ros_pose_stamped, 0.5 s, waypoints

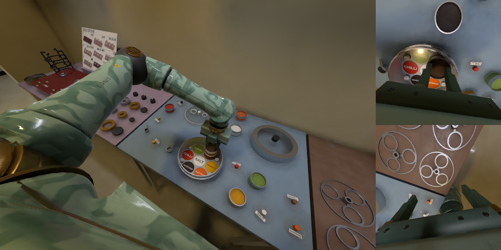R 339 -401 178, -1 0 -100, -82 -58 1, 110. L 454 105 81, -1 1 -100, 0 -100 -1, 32. Base. Camera 127 40 557, 59 34 -73, 50 -87 0
right_pose: {position: {x: 0.3394, y: -0.4006, z: 0.1780}, orientation: {x: 0.888, y: -0.461, z: -0.003, w: 0.003}}
right_gripper: {position: 0.1100}
left_pose: {position: {x: 0.4539, y: 0.1049, z: 0.0805}, orientation: {x: -1.000, y: 0.000, z: 0.003, w: 0.007}}
left_gripper: {position: 0.0317}
base: {forward: 0.0000, left: 0.0000, turn_left: 0.000}

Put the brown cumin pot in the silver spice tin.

right_pose: {position: {x: 0.3392, y: -0.4009, z: 0.1789}, orientation: {x: 0.888, y: -0.461, z: -0.002, w: 0.003}}
left_pose: {position: {x: 0.4540, y: 0.1053, z: 0.0515}, orientation: {x: -1.000, y: -0.001, z: 0.000, w: 0.000}}
left_gripper: {position: 0.0347}
base: {forward: -0.0004, left: 0.0000, turn_left: 0.000}
